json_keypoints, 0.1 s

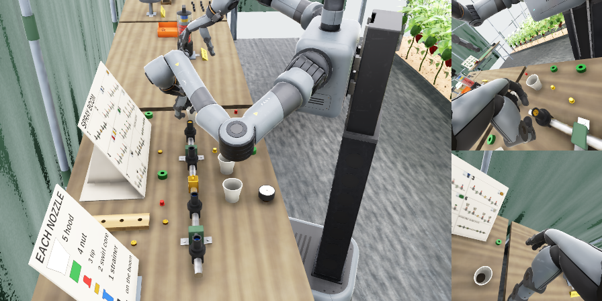R 505 2 1120, 0 0 -100, 100 0 0, 96, tips 17 -13 122, 29 106 123, 6 107 125, -18 107 121. L 455 216 975, 0 0 -100, 21 98 0, 11, tips 17 -27 108, 26 -65 108, 6 -43 75, -13 -40 66. Base. Camera -94 1361 1716, 27 -77 -57, -94 -35 2
{"right": {"points": [505.0, 2.4, 1239.7, 447.0, 2.4, 1119.7, 563.0, 2.4, 1119.7], "thumb": [16.8, -12.7, 121.9], "index": [29.1, 106.0, 123.5], "middle": [5.6, 107.0, 124.6], "ring": [-18.0, 106.8, 121.1]}, "left": {"points": [455.0, 216.2, 1094.9, 457.8, 231.5, 974.9, 451.2, 201.3, 974.9], "thumb": [17.3, -27.0, 107.7], "index": [25.6, -65.3, 108.4], "middle": [5.6, -43.4, 74.7], "ring": [-13.1, -40.1, 66.3]}, "base": [0.0, 0.0, 0.000]}

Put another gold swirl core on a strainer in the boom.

{"right": {"points": [505.1, 2.9, 1239.5, 447.1, 2.8, 1119.5, 563.1, 2.8, 1119.6]}, "left": {"points": [479.6, 241.6, 1084.1, 481.9, 257.0, 964.1, 478.0, 226.5, 964.1], "thumb": [17.4, -26.9, 107.7], "index": [25.2, -65.4, 108.4], "middle": [5.6, -43.5, 74.2], "ring": [-13.3, -39.8, 65.6]}}
